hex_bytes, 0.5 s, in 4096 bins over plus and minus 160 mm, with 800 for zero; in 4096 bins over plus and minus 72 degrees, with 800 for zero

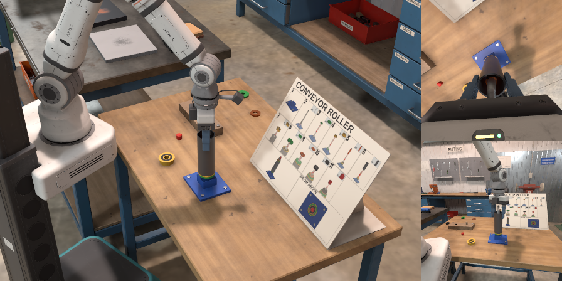R -16 978 1356, 0 100 0, 1 0 -100, 50. Camera 1943, 0 59 81, 100 0 0

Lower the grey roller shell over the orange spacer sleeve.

803800809800800800555
